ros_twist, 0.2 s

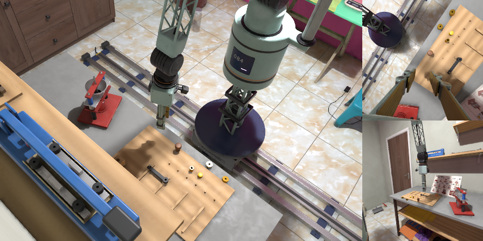R 670 -39 176, 0 -1 -100, 89 45 0, 52. Camera 1284 482 1262, -49 -34 -80, -65 76 7

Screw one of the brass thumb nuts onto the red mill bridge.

twist: {linear: {x: -0.045, y: 0.239, z: -0.085}, angular: {x: 0.02, y: 0.02, z: 1.15}}
gripper: {position: 0.052}
